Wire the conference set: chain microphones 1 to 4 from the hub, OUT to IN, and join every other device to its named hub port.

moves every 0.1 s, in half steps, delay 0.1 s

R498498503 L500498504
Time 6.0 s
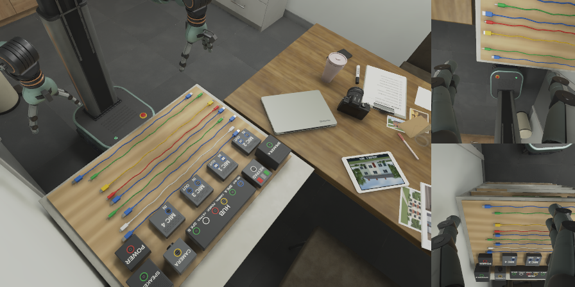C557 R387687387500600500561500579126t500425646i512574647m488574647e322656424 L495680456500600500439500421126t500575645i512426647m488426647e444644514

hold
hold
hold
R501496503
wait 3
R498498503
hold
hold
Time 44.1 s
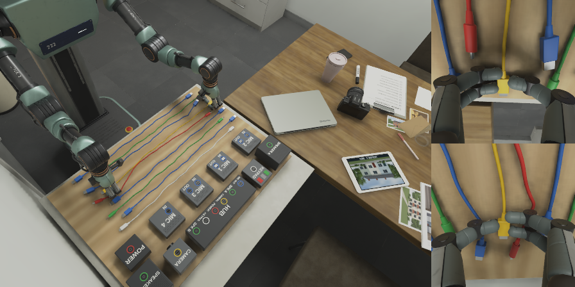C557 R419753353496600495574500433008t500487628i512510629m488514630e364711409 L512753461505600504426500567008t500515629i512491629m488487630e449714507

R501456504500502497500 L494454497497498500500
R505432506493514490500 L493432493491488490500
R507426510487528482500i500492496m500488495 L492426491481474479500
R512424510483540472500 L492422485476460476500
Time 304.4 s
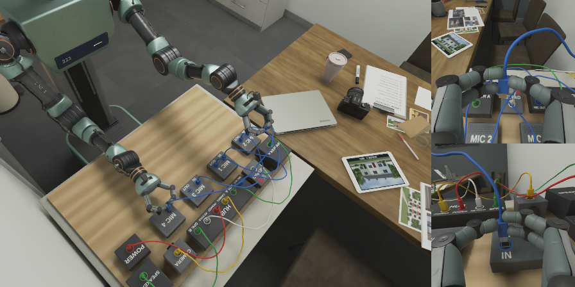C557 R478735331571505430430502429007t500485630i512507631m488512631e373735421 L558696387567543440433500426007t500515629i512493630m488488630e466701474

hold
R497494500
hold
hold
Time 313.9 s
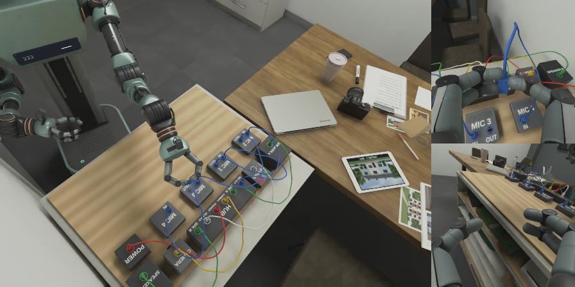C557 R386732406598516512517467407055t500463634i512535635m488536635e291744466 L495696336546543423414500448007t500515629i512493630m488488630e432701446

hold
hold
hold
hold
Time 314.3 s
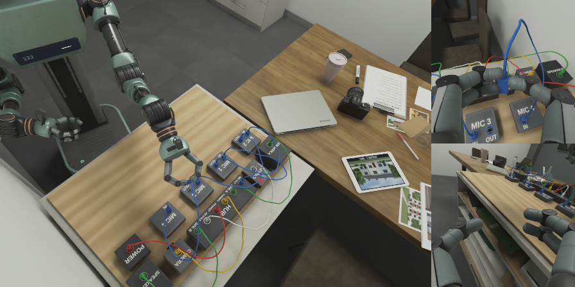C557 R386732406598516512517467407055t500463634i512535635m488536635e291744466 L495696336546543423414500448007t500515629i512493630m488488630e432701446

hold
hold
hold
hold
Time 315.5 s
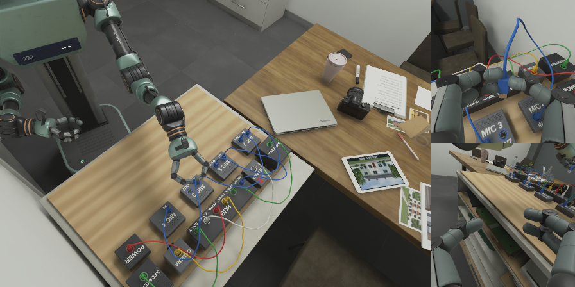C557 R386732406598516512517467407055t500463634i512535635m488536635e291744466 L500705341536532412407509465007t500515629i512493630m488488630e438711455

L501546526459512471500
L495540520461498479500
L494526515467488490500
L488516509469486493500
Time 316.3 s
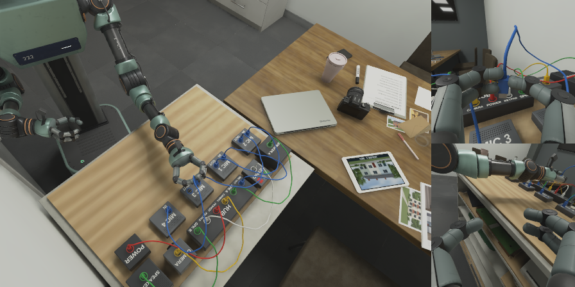C557 R386732406598516512517467407055t500463634i512535635m488536635e291744466 L500717346553487416416507446007t500515629i512493630m488488630e429725464

L489524510495466513500
L492524509501470514500
L493522508501472514500
L491528507506474517500
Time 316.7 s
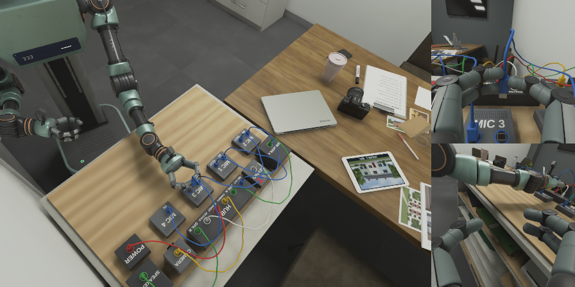C557 R386732406598516512517467407055t500463634i512535635m488536635e291744466 L498723349575491434434496425007t500515629i512493630m488488630e418725458

L490538508516474521500
L489546510522480522500
L491548507521488519500
L495534504516496512500
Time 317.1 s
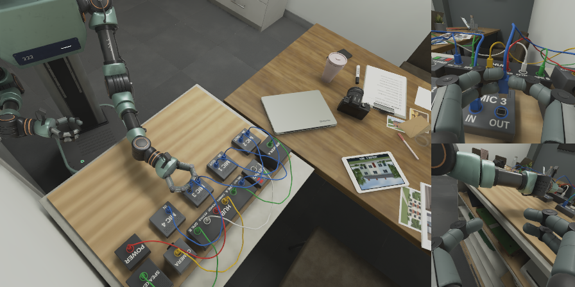C557 R386732406598516512517467407055t500463634i512535635m488536635e291744466 L497731350583507444444497417007t500515629i512493630m488488630e415723455

hold
L499500502
hold
hold
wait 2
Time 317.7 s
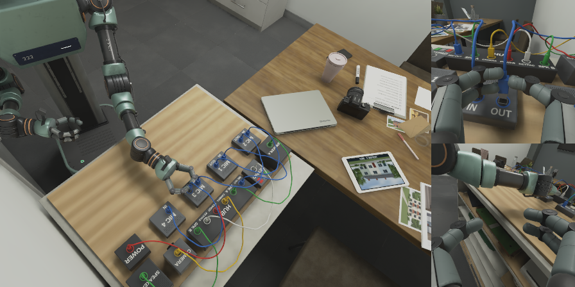C557 R386732406598516512517467407055t500463634i512535635m488536635e291744466 L496735350583513446445499416007t500515629i512493630m488488630e415722455

L501494503
hold
L501496503
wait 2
L497504501498500499500
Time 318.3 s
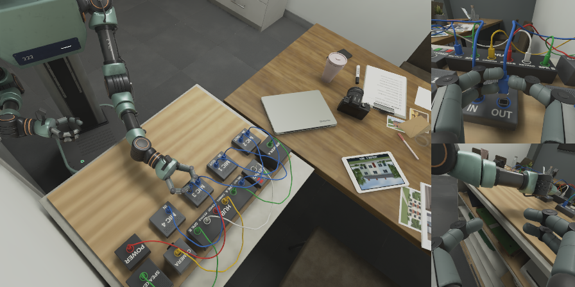C557 R386732406598516512517467407055t500463634i512535635m488536635e291744466 L497735350583513446445499416007t500515629i512493630m488488630e415722455

L495510501497500498500
L495512501
L497508501
L500504500
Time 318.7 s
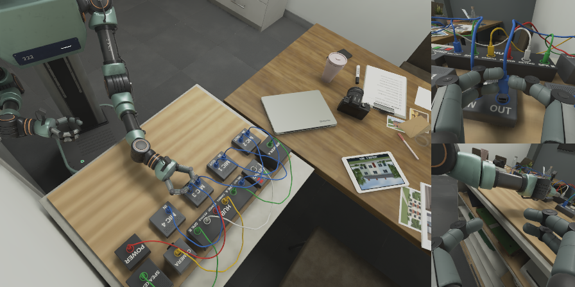C557 R386732406598516512517467407055t500463634i512535635m488536635e291744466 L496737350583512445445499416007t500515629i512493630m488488630e415722455

L501506503
L501508503500504500500
L501508503500508500500
L501508503
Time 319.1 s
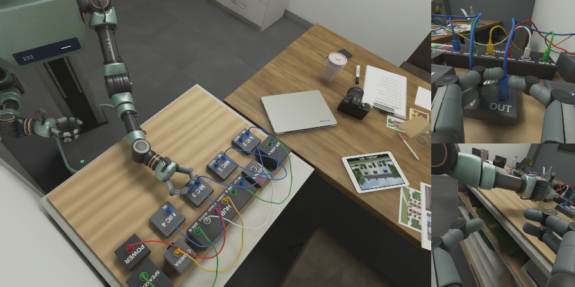C557 R386732406598516512517467407055t500463634i512535635m488536635e291744466 L496738350582512444443499418007t500515629i512493630m488488630e416723455

hold
hold
L501514503499506502500
L501522503500510504500t500487492i500511494m500511494
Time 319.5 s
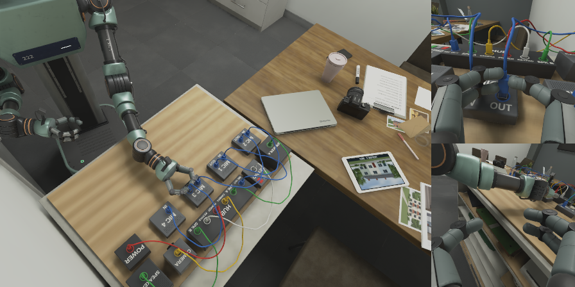C557 R386732406598516512517467407055t500463634i512535635m488536635e291744466 L496738350581512443442499418007t500515629i512493630m488488630e416723456

L500530504501508505500
L500538504503504507500
L498542503504502505500
L498544503506502506500
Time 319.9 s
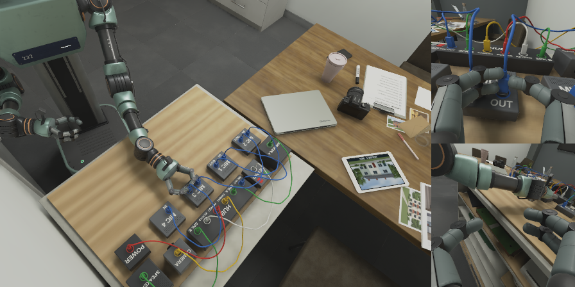C557 R386732406598516512517467407055t500463634i512535635m488536635e291744466 L495740350578513439439497421007t500515629i512493630m488488630e416724457

L500544504
L500544504503500507500
hold
hold
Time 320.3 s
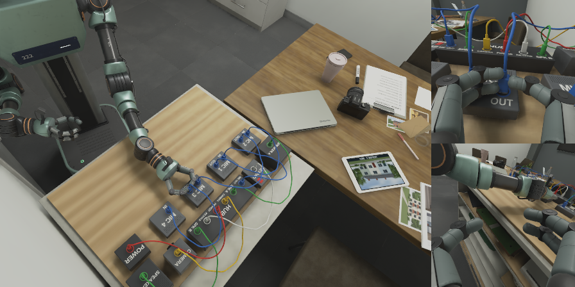C557 R386732407598516512517467407055t500463634i512535635m488536635e291744466 L495741350578515440439498421007t500515629i512493630m488488630e417724457

hold
L500526504502502501500
L500518504500502500500
L501510503498502499500
L501504503497500498500t500486492m500511494
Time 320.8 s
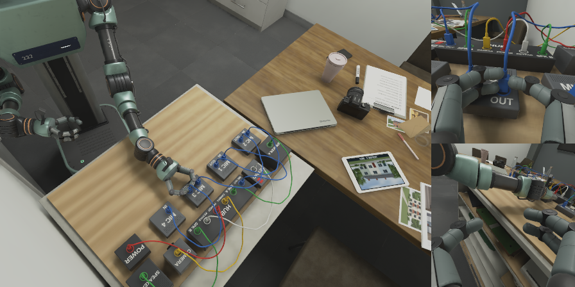C557 R386732406598516512517467407055t500463634i512535635m488536635e291744466 L496741350578514439439498421007t500515629i512493630m488488630e416724457

L501502503499492497500t500490494i500506496m500507496
L499500502499486497500t500498498i500496499m500500499
L499500502498488499500t500504500i500490500m500495500
L498500503t500505500i500490500m500495500
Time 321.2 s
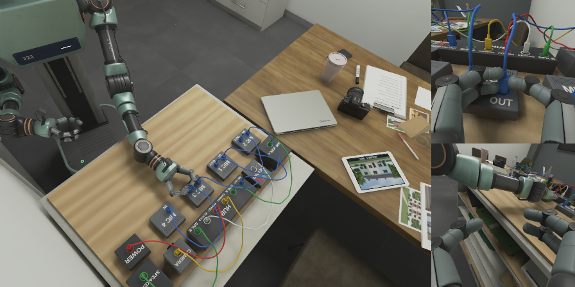C557 R386732406598516512517467407055t500463634i512535635m488536635e291744466 L496741350581513443443498418008t500515629i512492630m488487631e416723455

Lt500505501i500491501m500495500
Li500496501
L493494508t500501500i500499500
L487490511
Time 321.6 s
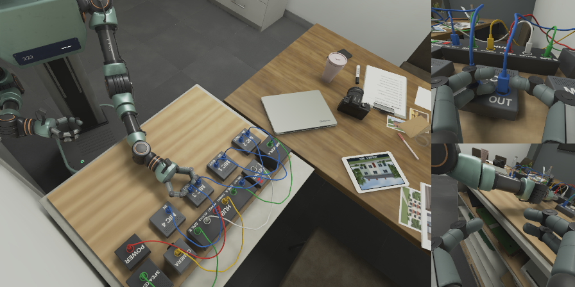C557 R386732406598516512517467407055t500463634i512535635m488536635e291744466 L496741350583512445445498417021t500520630i512481631m488482631e416722455

L480486514t500499500m500501500
L477480519498500499500
L479450536482500492500
L483420553465502481500
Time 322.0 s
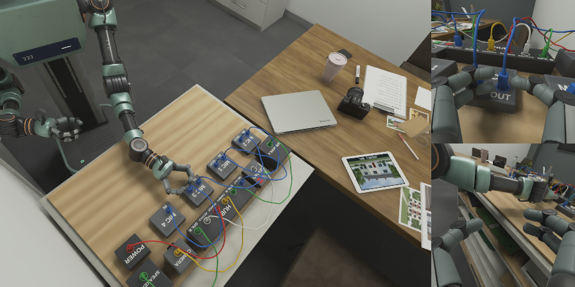C557 R386732406598516512517467407055t500463634i512535635m488536635e291744466 L492739353583512445445497417021t500519629i512482630m488481631e412726458

L478408561460516474500
L470414562465530470500t500501500i500499500m500499500
L469432552479536469500t500510500i500491500m500491500
L472452535493534473500t500516503i500483505m500483505
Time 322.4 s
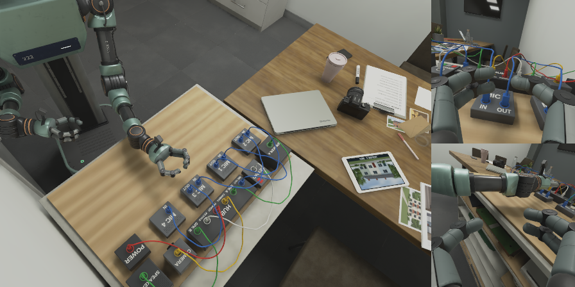C557 R386732406598516512517467407055t500463634i512535635m488536635e291744466 L487722363576485437435487425020t500519630i512481630m488482631e406736471

L477464523504534474500t500515505
L480468523510536476500t500509504
L485470526522540471500
L488472528535544465500
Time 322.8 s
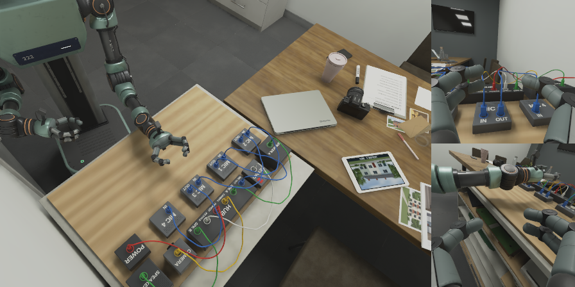C557 R386732406598516512517467407055t500463634i512535635m488536635e291744466 L481714369551474418416504446053t500536634i512465635m488466635e413742486

L490476524546542465500
L490478524552538468500
L489478526557532474500
L487478530559524479500
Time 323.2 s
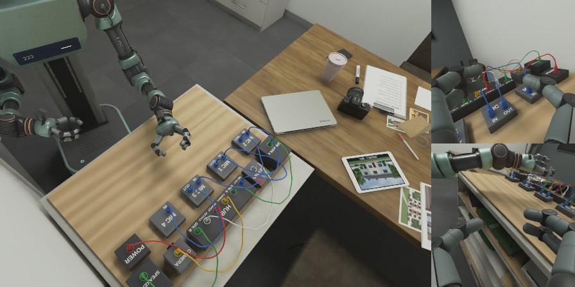C557 R386732406598516512517467407055t500463634i512535635m488536635e291744466 L479710374522495403410537478054t500536634i512465635m488465636e431738496

L483474536560512489500
L476474544556498500500
L467474555546478516500
L462480561532460528500
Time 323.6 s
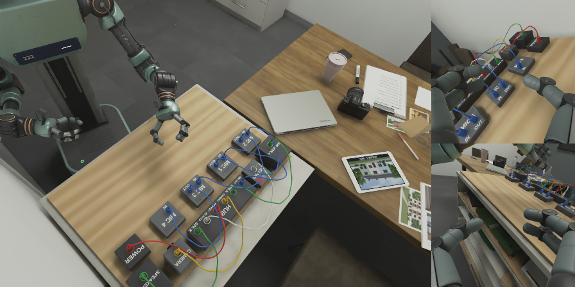C557 R386732406598516512517467407055t500463634i512535635m488536635e291744466 L476706380516529406411546499054t500536634i512465635m488465636e439734495

L463490559514448539500
L467500552502446543500
L471512541496450542500
L477518531494456538500
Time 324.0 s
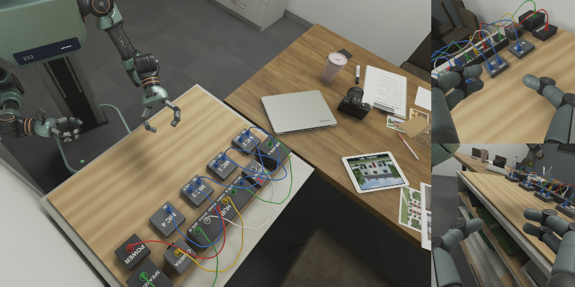C557 R386732406598516512517467407055t500463634i512535635m488536635e291744466 L469705393537548420407521470054t500536634i512465635m488465636e425738485

L484522519492464530500
L491520511493472524500
L495512504496486514500
L499504502
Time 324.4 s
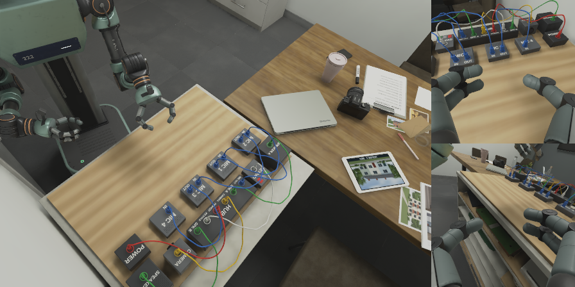C557 R386732406598516512517467407055t500463634i512535635m488536635e291744466 L467709397544552427414502450054t500536634i512465635m488465636e415740483

hold
L499498502
L497498501498500499500
hold
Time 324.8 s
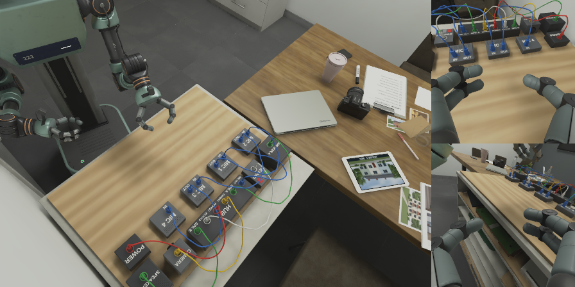C557 R386732406598516512517467407055t500463634i512535635m488536635e291744466 L467709397544553427415500448054t500536634i512465635m488465636e414740483

hold
hold
hold
hold
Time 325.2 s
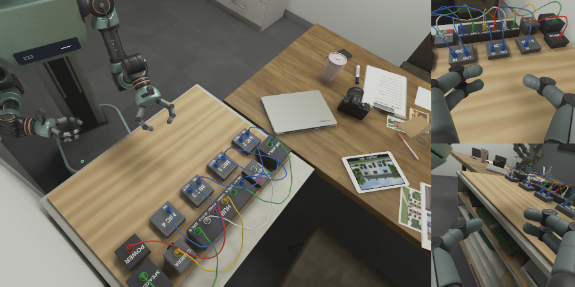C557 R386732406598516512517467407055t500463634i512535635m488536635e291744466 L466709397544552427415500448054t500536634i512465635m488465636e414740483

hold
hold
hold
hold
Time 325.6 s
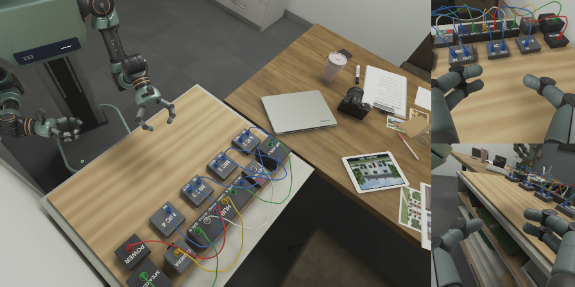C557 R386732406598516512517467407055t500463634i512535635m488536635e291744466 L466709397544552427415500448054t500536634i512465635m488465636e414740483

hold
hold
hold
hold
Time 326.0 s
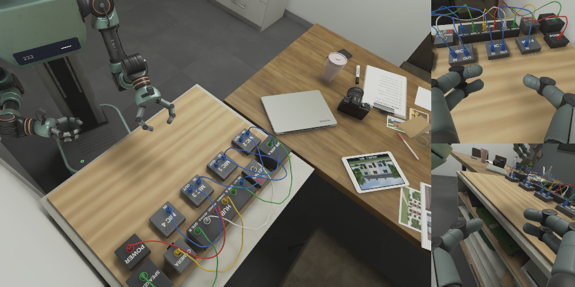C557 R386732406598516512517467407055t500463634i512535635m488536635e291744466 L466709397544552427415500448054t500536634i512465635m488465636e414740483

done
